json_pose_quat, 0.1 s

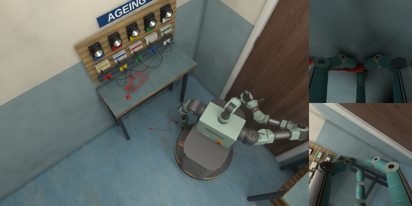R 452 -59 707, 61 79 1, 0 0 -100, 22, tips 0 -19 146, 16 9 146, -16 9 146. L 169 311 -2, 1 0 -100, 56 -83 0, 18, tips 0 16 132, 15 -8 132, -16 -8 132. Base. Camera -677 39 2298, 36 27 -89, 55 -83 -3
{"right": {"position": [0.452, -0.059, 0.707], "rotation": [0.671, -0.667, 0.228, -0.230], "gripper": 0.022, "thumb": [0.000, -0.019, 0.146], "index": [0.016, 0.009, 0.146], "middle": [-0.016, 0.009, 0.146]}, "left": {"position": [0.169, 0.311, -0.002], "rotation": [0.001, 0.956, 0.293, 0.003], "gripper": 0.018, "thumb": [0.000, 0.016, 0.132], "index": [0.015, -0.008, 0.132], "middle": [-0.016, -0.008, 0.132]}, "base": [0.000, 0.000, 0.000]}

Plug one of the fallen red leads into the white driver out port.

{"right": {"position": [0.452, -0.058, 0.707], "rotation": [0.670, -0.668, 0.228, -0.230], "middle": [-0.015, 0.009, 0.146]}, "left": {"position": [0.168, 0.309, -0.004], "rotation": [0.002, 0.956, 0.293, 0.003], "gripper": 0.002, "thumb": [0.000, 0.013, 0.133], "index": [0.012, -0.007, 0.133], "middle": [-0.012, -0.008, 0.133]}, "base": [0.000, 0.000, -0.001]}
